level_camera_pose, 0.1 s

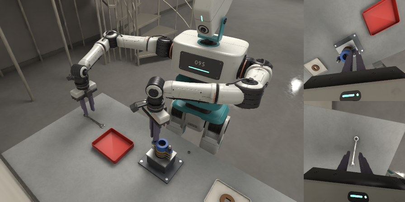R -349 749 828, 0 100 0, 61 0 80, 35. L 16 656 565, 0 100 1, -54 0 84, 12. Base. Camera 1671, 0 63 78, 100 -1 0
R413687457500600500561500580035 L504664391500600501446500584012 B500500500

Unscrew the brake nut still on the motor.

L504664391500600501412500548000
